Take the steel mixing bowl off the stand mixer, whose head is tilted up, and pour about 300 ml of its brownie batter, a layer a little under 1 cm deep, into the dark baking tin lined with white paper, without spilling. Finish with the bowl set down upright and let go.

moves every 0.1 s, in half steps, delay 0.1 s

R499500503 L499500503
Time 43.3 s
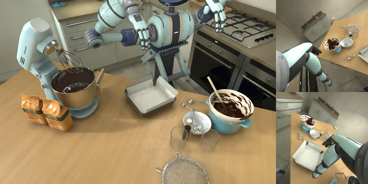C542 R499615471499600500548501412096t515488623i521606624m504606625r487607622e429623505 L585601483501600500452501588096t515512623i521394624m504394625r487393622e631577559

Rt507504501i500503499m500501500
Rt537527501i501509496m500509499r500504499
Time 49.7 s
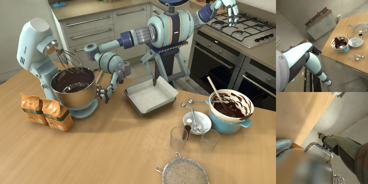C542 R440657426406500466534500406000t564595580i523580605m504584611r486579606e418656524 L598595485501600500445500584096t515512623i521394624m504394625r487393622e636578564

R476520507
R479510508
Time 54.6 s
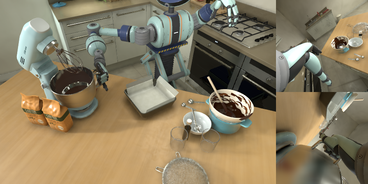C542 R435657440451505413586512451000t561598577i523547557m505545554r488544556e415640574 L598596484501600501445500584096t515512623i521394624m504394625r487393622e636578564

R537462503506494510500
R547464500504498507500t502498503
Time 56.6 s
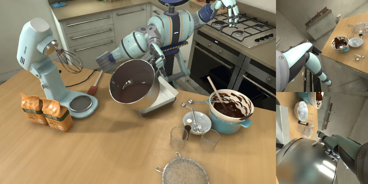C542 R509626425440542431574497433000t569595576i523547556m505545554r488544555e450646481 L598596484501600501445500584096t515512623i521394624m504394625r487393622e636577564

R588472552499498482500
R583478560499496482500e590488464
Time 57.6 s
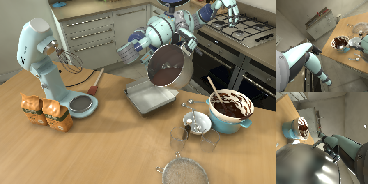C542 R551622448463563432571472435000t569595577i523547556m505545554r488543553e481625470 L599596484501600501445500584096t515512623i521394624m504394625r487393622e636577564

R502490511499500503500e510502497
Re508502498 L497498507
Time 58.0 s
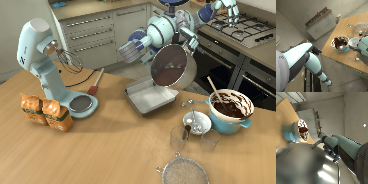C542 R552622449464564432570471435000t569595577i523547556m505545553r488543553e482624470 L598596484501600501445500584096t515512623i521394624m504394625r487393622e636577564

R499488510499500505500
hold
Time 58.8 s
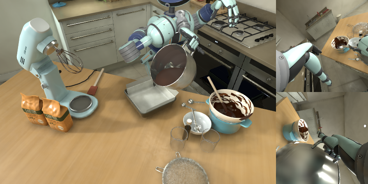C542 R552622449463564432571472435000t569595577i523547556m505545553r487543552e482624470 L599596484501600501445500584096t515512623i521394624m504394625r487393622e636577564

R493488519501508502500e494470506
R489488521502514499500e489452513
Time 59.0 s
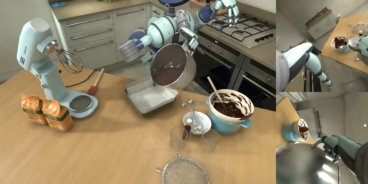C542 R552622450463564433570472434000t569595577i523547556m505545553r487543552e482622470 L598596484501600501445500584096t515512623i521394624m504394625r487393622e636578564

R485490525504518495500e488446519
R482488525505520492500e486444520
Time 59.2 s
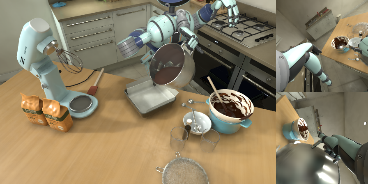C542 R551622451461565435566471431000t569595577i523547556m505545553r487543552e480617472 L598596484501600501445500584096t515512623i521394624m504394625r487393622e636577564

R480486521505518490500e488460514
R479486515505512490500e486482508
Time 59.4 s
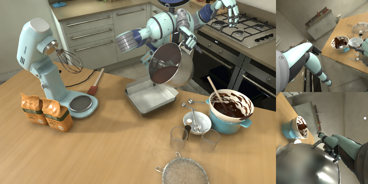C542 R549622453459568439560469426000t569595577i523547556m505545553r487543552e478611475 L598596484501600501445500584096t515512623i521394624m504394625r487393622e636577564

R477488509508508486500r500502497e474496507
R477488505509504483500e462498511
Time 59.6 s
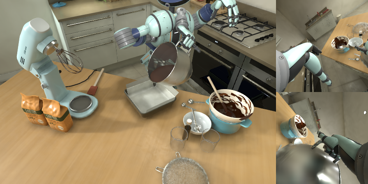C542 R547622454460571442554468423000t569595577i523546556m505545553r487543552e476608477 L598596484501600501445500584096t515512623i521394624m504394625r487393622e636577564

R478490502507502484500r500502497e460504510
R480488502505500485500r500502497e465508507
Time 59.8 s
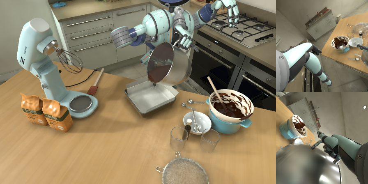C542 R544622454465576445551466421000t569595578i523546556m505545553r487543552e471608478 L599596484501600501445500584096t515512623i521394624m504394625r487393622e636577564

R484488505506500487500e473506505
R489488504505500490500r500502497e479504503
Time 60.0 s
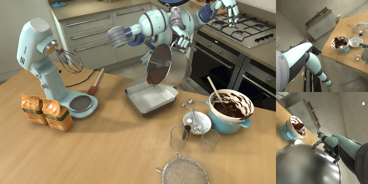C542 R542622453470579446548464420000t569595578i523546556m505545553r487543551e466609480 L598596484501600501445500584096t515512623i521394624m504394625r487393622e636577564

R491488505505500492500e487506501
R491488505506500494500e491510496
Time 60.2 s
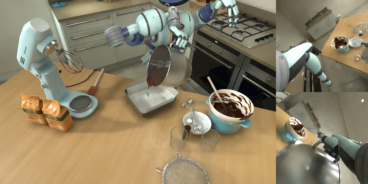C542 R541622453474581448546463419000t569594578i523546556m505545553r487543551e463609481 L598596484501600501445500584096t515512623i521394624m504394625r487393622e636577564

R491486505506500494500r500502497e492510495
R491486505503500493500e495508496
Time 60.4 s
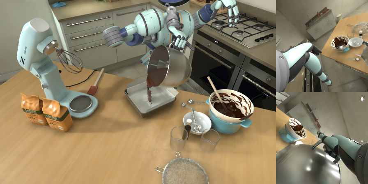C542 R540622453477583449545463419000t569594578i523546556m505545553r488543551e461610482 L599596484501600501445500584096t515512623i521394624m504394625r487393622e636577564

R492488507503500493500r500502497e497510495
R494488506504500495500e497508495
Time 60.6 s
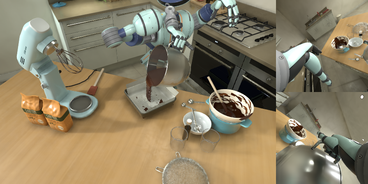C542 R540622452479584450544462419000t568595579i523546556m505545553r488543550e459611483 L598596484501600501445500584096t515512623i521394624m504394625r487393622e636577564

R497490507503500498500r500502497e501504495
R497490507e503504493
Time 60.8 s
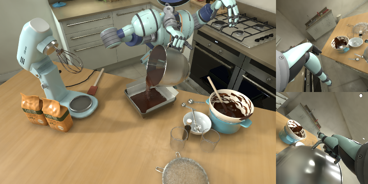C542 R539622452482585451543462418000t567595579i523546556m505545553r488543550e458611483 L598596484501600501445500584096t515512623i521394624m504394625r487393622e636577564

Re508504490
hold
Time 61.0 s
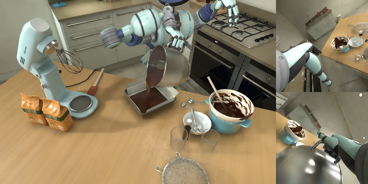C542 R539622452483585451543462418000t567595579i523546556m505545553r488543549e457612483 L598596484501600501445500584096t515512623i521394624m504394625r487393622e636577564

hold
Rr500502497
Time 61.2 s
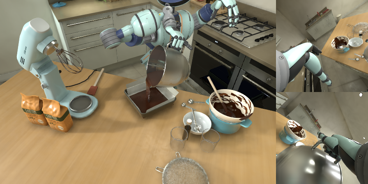C542 R539622452482585451543462418000t567595579i523546556m505545553r488543549e457612483 L598596484501600501445500584096t515512623i521394624m504394625r487393622e636577564

hold
R500488507
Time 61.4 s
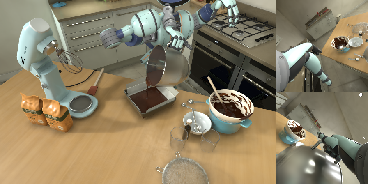C542 R539622452482585451543462418000t567595579i523546556m505545553r488543549e457612483 L598596484501600501445500584096t515512623i521394624m504394625r487393622e636577564

hold
hold
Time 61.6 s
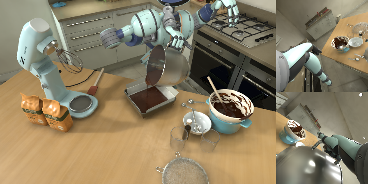C542 R539622452482585451543462418000t567595579i523546556m505545553r488543548e458612483 L598596484501600501445500584096t515512623i521394624m504394625r487393622e636577564

R500490507503500501500
hold
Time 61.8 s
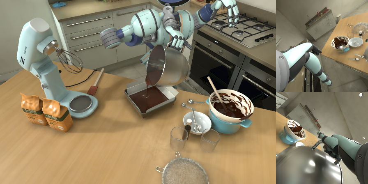C542 R539622452482585451543462418000t567595579i523546556m505545553r488543548e458612483 L598596484501600501445500584096t515512623i521394624m504394625r487393622e636577564

hold
R503490510499500505500
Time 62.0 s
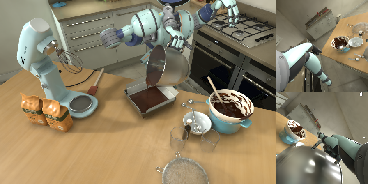C542 R539622452483586452543463418000t567595579i523546556m505545553r488543548e458612483 L598596484501600501445500584096t515512623i521394624m504394625r487393622e636577564

R509490511497500511500
R520490514494500520500
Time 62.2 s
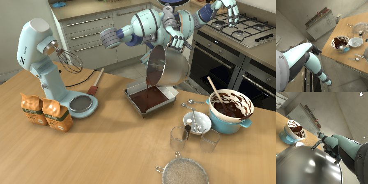C542 R539622452482585451543462418000t567595579i523546556m505545553r488543548e458612483 L598596484501600501445500584096t515512623i521394624m504394625r487393622e636577564

R526490517492500526500e555472483
R533490520491500531500e563460488
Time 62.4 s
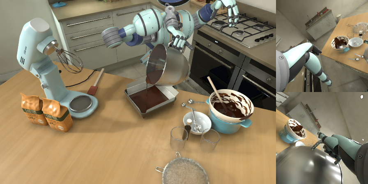C542 R540622453477583449545463419000t567595579i523546556m505545553r488543548e461610482 L598596484501600501445500584096t515512623i521394624m504394625r487393622e636577564

R533490520491500531500r499502497e562450498
R529492517492500528500e556452504
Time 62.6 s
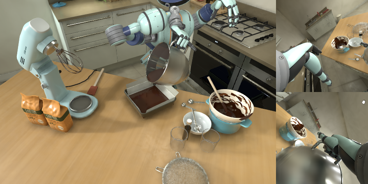C542 R543622454468578446549465420000t567595579i523546556m505545553r488543548e467605481 L598596484501600501445500584096t515512623i521394624m504394625r487393622e636577564

R521492515494500525500e547456509
R513492513496500516500e533468508
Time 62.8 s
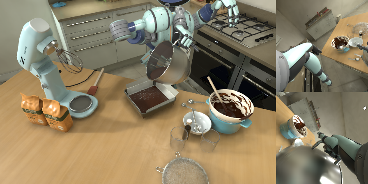C542 R546621455461573444552468421000t566596579i523546556m505545553r488542548e472600482 L599596484501600501445500584096t515512623i521394624m504394625r487393622e636577564

R506490510499500510500e520480506
R502492508e514488503
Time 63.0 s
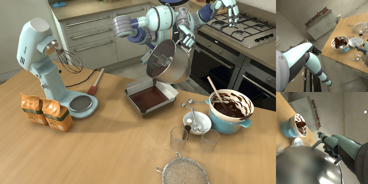C542 R548621455457569443554469422000t566596578i523546556m505545553r487542548e475596484 L599596484501600501445500584096t515512623i521394624m504394625r487393622e636577564

R501492506500500504500e511490503
Re511490503
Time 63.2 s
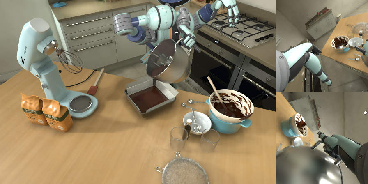C542 R548621455456569443554470422000t566596578i523546556m505545553r487542548e475594485 L598596484501600501445500584096t515512623i521394624m504394625r487393622e636577564

R501492509501500506500e511488503
Re514488503
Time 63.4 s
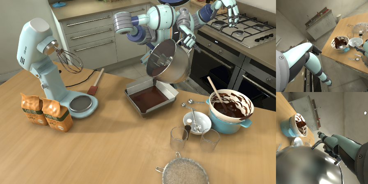C542 R548621455456569442555469422000t566596578i523546556m505545553r487542548e475593486 L598596484501600501445500584096t515512623i521394624m504394625r487393622e636577564

R502490508500500504500e514488503
R502492508499500505500e514488503
